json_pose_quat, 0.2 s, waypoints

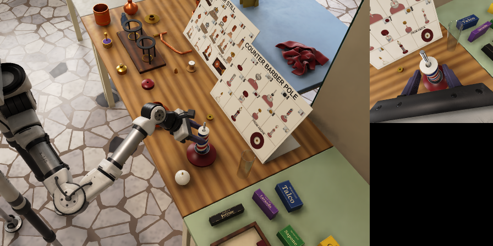R 803 -191 151, 71 -13 -69, -18 -98 0, 54. Base. Camera 480 -841 1180, 22 56 -80, 94 -35 2
{"arm": {"position": [0.803, -0.191, 0.151], "rotation": [0.036, 0.915, -0.084, 0.393], "gripper": 0.054}, "base": [0.000, 0.000, 0.000]}

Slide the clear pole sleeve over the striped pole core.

{"arm": {"position": [0.789, -0.188, 0.176], "rotation": [0.037, 0.915, -0.088, 0.392]}}
